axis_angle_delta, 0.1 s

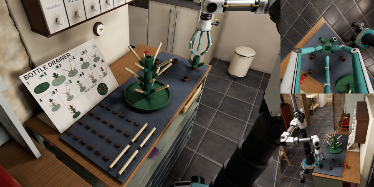R 228 -623 136, 0 0 -100, 8 100 0, 41, tips 0 -27 199, 23 14 200, -23 13 200. Camera 333 480 723, 17 -73 -66, -97 -23 0

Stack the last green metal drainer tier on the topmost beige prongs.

position: 0.0 0.0 -1.9; gripper: 5.2; thumb: 0.0 -0.6 0.0; index: 0.5 0.2 -0.1; middle: -0.5 0.3 -0.1
